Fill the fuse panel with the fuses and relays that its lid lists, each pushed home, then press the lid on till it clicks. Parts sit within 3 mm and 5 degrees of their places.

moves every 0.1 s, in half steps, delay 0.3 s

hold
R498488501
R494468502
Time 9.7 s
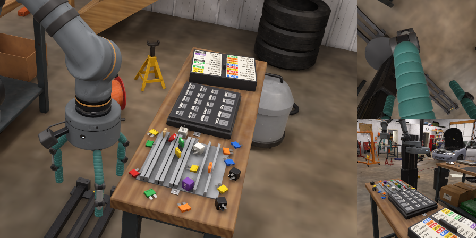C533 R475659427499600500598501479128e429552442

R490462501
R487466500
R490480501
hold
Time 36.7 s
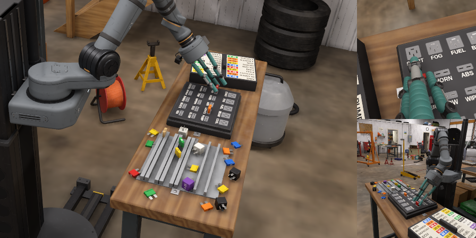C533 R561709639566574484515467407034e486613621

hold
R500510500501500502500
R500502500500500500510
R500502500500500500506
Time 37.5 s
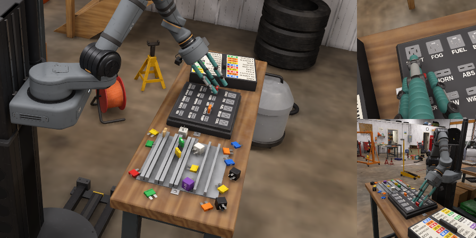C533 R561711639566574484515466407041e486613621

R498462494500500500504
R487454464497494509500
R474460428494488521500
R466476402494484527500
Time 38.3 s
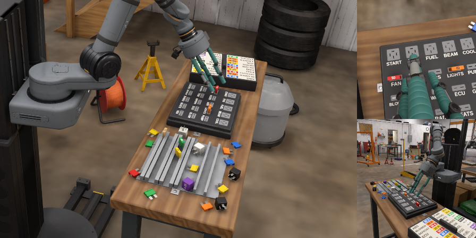C533 R555701623555582487529466410045e479604606

R456512382495476533500
R456512384498476534500
R456514384500476534500
R456516384502476533500
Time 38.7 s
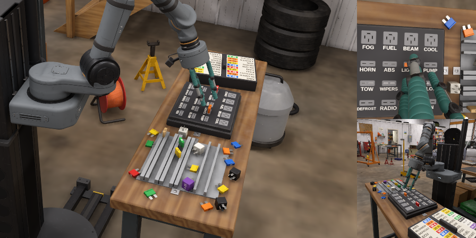C533 R546703598536593491551473418045e476601586

R457516386503476530500
R461518399502478527500
R468522416503482522500
R479522446502488514500
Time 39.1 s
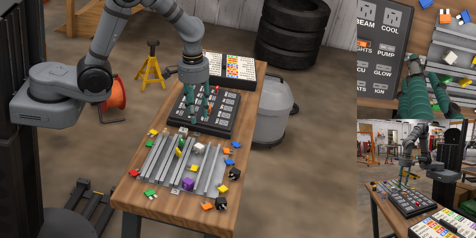C533 R538705576517598496567485428045e476601569

R491520471500494508500
R495512489
hold
hold
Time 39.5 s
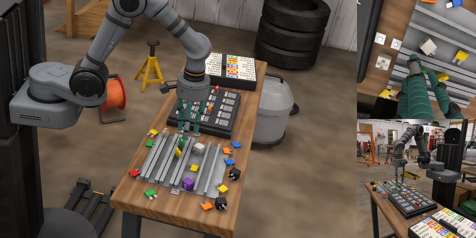C533 R531710558501600500578500437045e480603559

R500512500498498501500
R500524500
R501526502
R499520502
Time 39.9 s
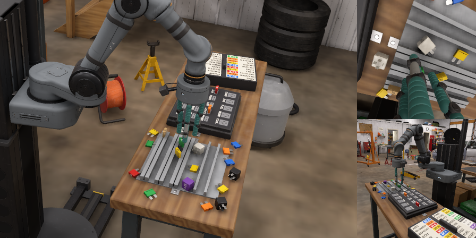C533 R530711557500600500578500438045e481604558

R498510501
hold
hold
R500500500500500500478
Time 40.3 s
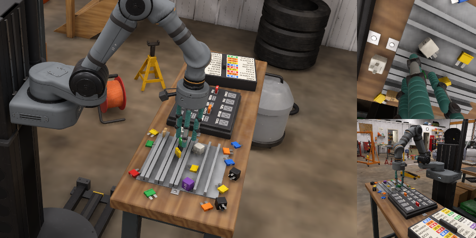C533 R530716557499600499579500438045e484605558

hold
hold
hold
hold
hold
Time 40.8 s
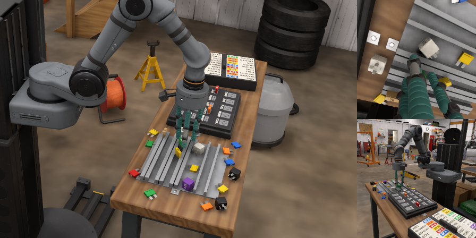C533 R530716557499600499579500438040e484605558

hold
hold
hold
hold
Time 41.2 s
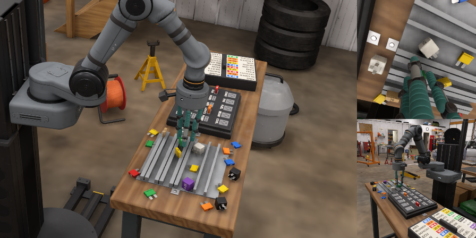C533 R530716557499600499579500438035e484605558

R500482500
R500462506500502500500
R501452539500514500500
R504454576500526500500
